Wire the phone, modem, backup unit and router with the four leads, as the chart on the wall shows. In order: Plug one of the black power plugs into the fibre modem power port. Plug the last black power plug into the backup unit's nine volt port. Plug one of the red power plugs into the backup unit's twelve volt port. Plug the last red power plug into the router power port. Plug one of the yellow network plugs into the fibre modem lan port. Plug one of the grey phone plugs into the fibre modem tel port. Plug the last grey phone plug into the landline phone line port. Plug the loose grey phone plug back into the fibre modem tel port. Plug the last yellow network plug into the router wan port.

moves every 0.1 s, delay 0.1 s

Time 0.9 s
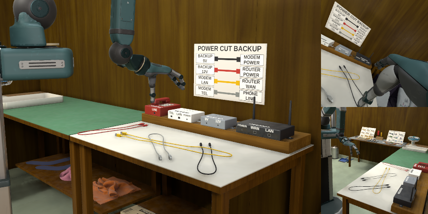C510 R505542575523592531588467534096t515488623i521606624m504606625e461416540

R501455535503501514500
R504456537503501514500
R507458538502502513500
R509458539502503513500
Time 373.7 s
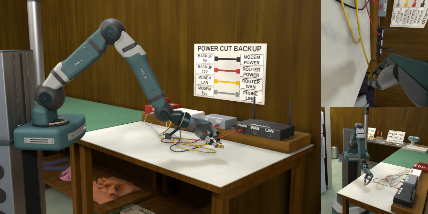C510 R553598587560562450573483567000t515536625i516558626m507544564e455493592

hold
R502499503494497501500
R504498505488493502500
R506497508482490503500
R507497509478488504500
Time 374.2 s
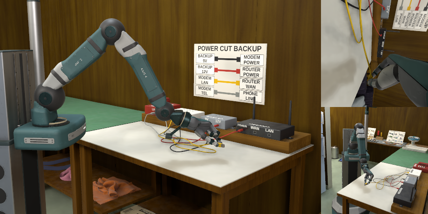C510 R555598588563557447569492572000t515536625i516558626m507544564e455493593

R508496510475485504500
R508496511474484504500t501509497i501492497m500500499
R509495511473483504500t501511497i501490497
R509496511473483504500t502512496i502489496
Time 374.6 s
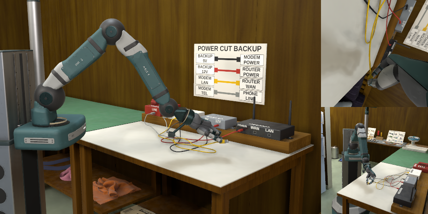C510 R558595592572541444551524582000t515536625i516558626m507544564e455493595

R509496511473482504500t502514495i502488495m500501499
R510496511473482504500t502515495i502486495
R511496512474481504500t502516494i502485494
R512497512474481504500
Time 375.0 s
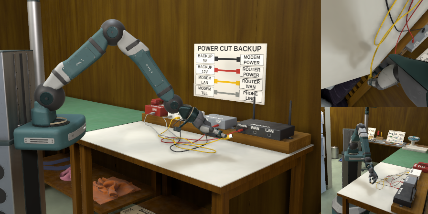C510 R563593597584524451528558577000t515537624i516558625m507545563e456494597

R514498512475480504500
R516499514475480504500
R518500516476479505500
R521502518476479506500
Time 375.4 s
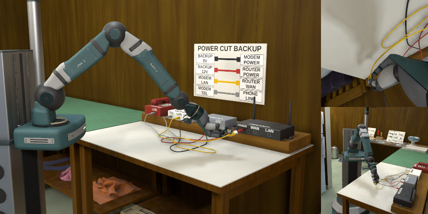C510 R569592603594515470505583555000t515537624i516558625m507545563e458497599

R524504520477478507500
R526505522478478507500
R526506523482480505500
R523507523486483503500
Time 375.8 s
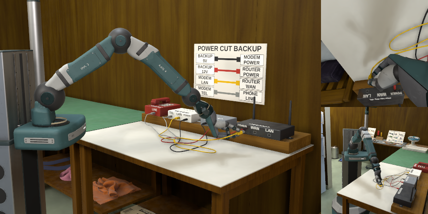C510 R580594612598518495483596523000t515537624i516558625m507545563e464505602

R517507519491488502500t501513495i502486495
R512506515495492500500t501508497i502491497
R506504509t501507498i501493498
hold
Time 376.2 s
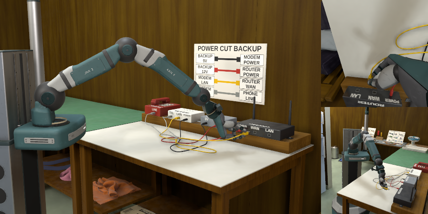C510 R587597620598520508479597509000t515536624i516558625m507545563e468511605

R500500501500500500500
hold
R500500500
hold
